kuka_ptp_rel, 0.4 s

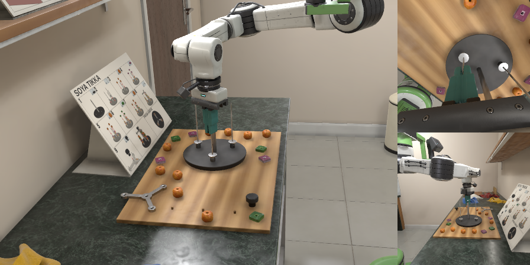R joints 37 81 -95 109 -100 88 13, 717 132 954, 0 0 -100, 86 -50 0, 3. Torso joints 456. Base. Camera 475 1347 1494, 20 -89 -41, -98 -20 -6

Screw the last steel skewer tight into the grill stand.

PTP_REL {A1 0.59, A2 -3.47, A3 2.65, A4 0.19, A5 -2.32, A6 3.53, A7 46.01}
GRIP(0.1)
SET_torso({t1 0.9})
